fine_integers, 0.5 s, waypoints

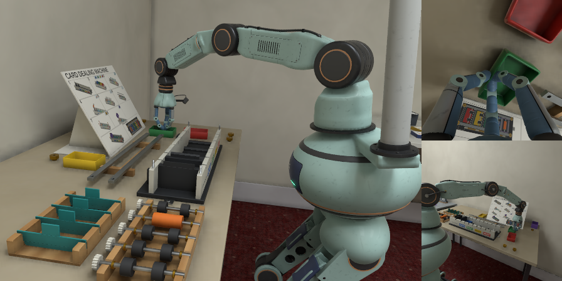R 548 -402 29, 0 0 -100, 1 100 0, 0, tips 0 -10 146, 5 3 146, -5 4 145. Base. Camera 215 891 368, 10 -96 -28, -99 -12 7
54783,-40202,2899,122,31366,-48,0,0,-974,14570,494,332,14564,-543,356,14530,0,0,0

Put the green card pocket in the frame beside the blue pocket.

54449,-38631,8151,122,31366,-44,1912,0,1021,13367,-1801,-1072,12667,1854,-1046,12629,-2,1,0
